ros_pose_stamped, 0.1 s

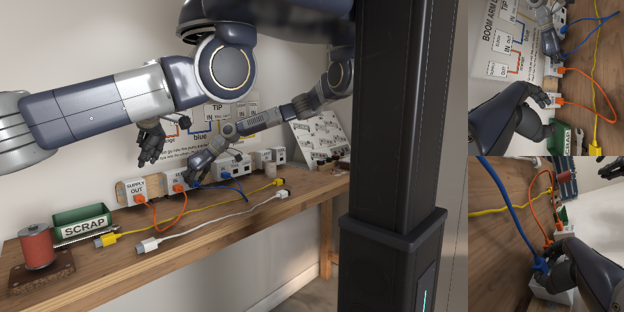R 594 5 942, 52 11 -85, -16 99 3, 22, tips 23 32 123, 26 71 126, 5 66 125, -10 43 56, -22 42 51. L 439 231 1093, 34 33 -88, -70 71 0, 37, tips 15 -21 124, 24 -73 125, 6 -73 125, -10 -40 66, -21 -39 59. Base. Camera -293 466 1250, 78 -58 -21, -61 -79 -6
right_pose: {position: {x: 0.5940, y: 0.0050, z: 0.9424}, orientation: {x: -0.072, y: 0.958, z: 0.037, w: 0.276}}
right_gripper: {position: 0.0216}
right_thumb: {thumb_x: 0.0232, thumb_y: 0.0319, thumb_z: 0.1233}
right_index: {index_x: 0.0260, index_y: 0.0706, index_z: 0.1263}
right_middle: {middle_x: 0.0049, middle_y: 0.0663, middle_z: 0.1247}
right_ring: {ring_x: -0.0102, ring_y: 0.0430, ring_z: 0.0560}
right_little: {little_x: -0.0217, little_y: 0.0416, little_z: 0.0512}
left_pose: {position: {x: 0.4390, y: 0.2309, z: 1.0927}, orientation: {x: -0.367, y: 0.898, z: 0.090, w: 0.224}}
left_gripper: {position: 0.0372}
left_thumb: {thumb_x: 0.0150, thumb_y: -0.0208, thumb_z: 0.1245}
left_index: {index_x: 0.0237, index_y: -0.0726, index_z: 0.1252}
left_middle: {middle_x: 0.0064, middle_y: -0.0734, middle_z: 0.1248}
left_ring: {ring_x: -0.0096, ring_y: -0.0401, ring_z: 0.0658}
left_little: {little_x: -0.0214, little_y: -0.0390, little_z: 0.0592}
base: {forward: 0.0000, left: 0.0000, turn_left: 0.000}

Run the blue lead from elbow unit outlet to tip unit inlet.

right_pose: {position: {x: 0.6021, y: 0.0031, z: 0.9415}, orientation: {x: -0.043, y: 0.958, z: 0.028, w: 0.282}}
right_gripper: {position: 0.0070}
right_thumb: {thumb_x: 0.0198, thumb_y: 0.0705, thumb_z: 0.1031}
right_index: {index_x: 0.0209, index_y: 0.0442, index_z: 0.1173}
right_middle: {middle_x: 0.0051, middle_y: 0.0458, middle_z: 0.1159}
right_ring: {ring_x: -0.0103, ring_y: 0.0431, ring_z: 0.0556}
right_little: {little_x: -0.0219, little_y: 0.0415, little_z: 0.0517}
left_pose: {position: {x: 0.4415, y: 0.2307, z: 1.0916}, orientation: {x: -0.367, y: 0.899, z: 0.090, w: 0.223}}
left_gripper: {position: 0.0377}
left_thumb: {thumb_x: 0.0147, thumb_y: -0.0204, thumb_z: 0.1247}
left_middle: {middle_x: 0.0064, middle_y: -0.0732, middle_z: 0.1248}
left_ring: {ring_x: -0.0097, ring_y: -0.0401, ring_z: 0.0658}
left_little: {little_x: -0.0207, little_y: -0.0390, little_z: 0.0592}
